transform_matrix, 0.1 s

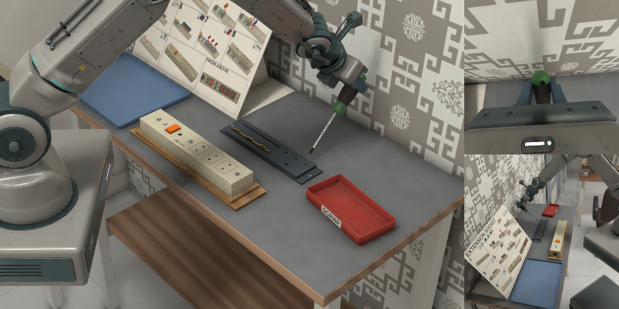R 672 343 142, 49 45 -75, 67 -74 -1, 32. Base. Camera 434 -976 951, -1 80 -60, 100 1 -1
matrix: 0.560 0.667 0.491 0.672 0.496 -0.745 0.446 0.343 0.663 -0.006 -0.748 0.142; gripper: 0.032
base: 0.000 0.000 0.000

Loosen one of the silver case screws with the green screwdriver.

matrix: 0.562 0.664 0.494 0.672 0.496 -0.748 0.441 0.344 0.662 -0.002 -0.750 0.130; gripper: 0.022
